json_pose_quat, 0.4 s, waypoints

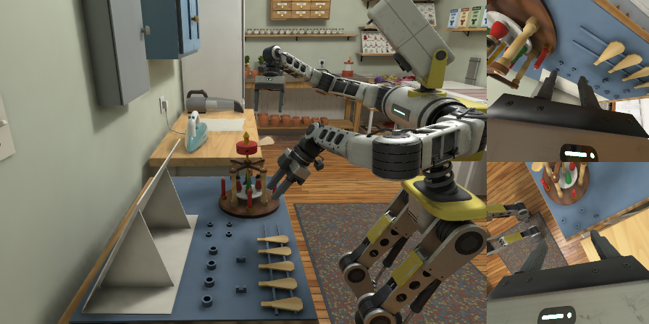R 492 -274 298, 9 33 -94, 97 -26 0, 83. L 504 112 133, 58 -3 -82, -19 97 -17, 41. Base. Camera 601 1005 562, -1 -94 -35, -100 1 0
{"right": {"position": [0.492, -0.274, 0.298], "rotation": [0.106, -0.781, -0.600, -0.138], "gripper": 0.083}, "left": {"position": [0.504, 0.112, 0.133], "rotation": [0.299, -0.115, 0.946, -0.052], "gripper": 0.041}, "base": [0.000, 0.000, 0.000]}

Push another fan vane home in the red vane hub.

{"right": {"position": [0.491, -0.274, 0.298]}, "left": {"position": [0.500, 0.188, 0.049], "rotation": [0.301, 0.000, 0.954, -0.001]}}
